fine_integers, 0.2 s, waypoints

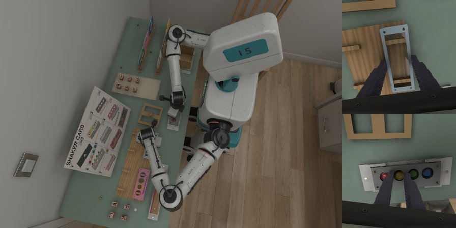R 266 68 29, 0 0 -100, -18 -98 0, 23. L 356 289 26, 0 0 -100, -100 -5 0, 58. Base. Camera 223 479 1191, 5 -33 -94, -97 -25 3
26610,6751,2930,31280,-2896,8,2343,35624,28902,2567,-22751,21657,-20,5754,0,0,0

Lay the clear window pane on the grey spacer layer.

26642,6656,3880,31271,-2864,-14,2343,35592,28839,3567,-22795,21574,-80,5486,-12,5,-1
